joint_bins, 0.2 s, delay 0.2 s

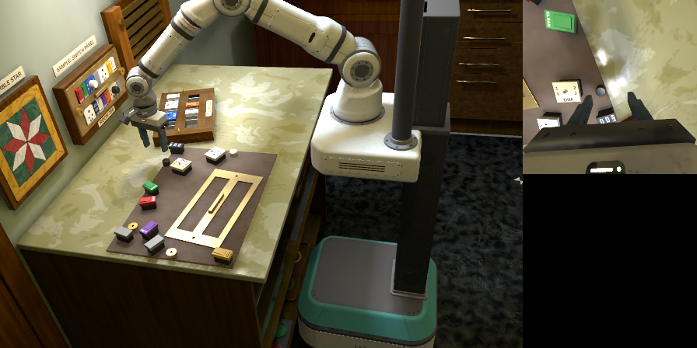R joints -17 50 82 -1 47 120, 666 180 81, 1 -1 -100, 97 -23 1, 62. Torso joints 580. Base. Camera -88 1347 940, 27 -75 -60, -96 -26 -9

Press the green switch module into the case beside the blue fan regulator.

113 133 118 128 135 157 143 128 128 128 128
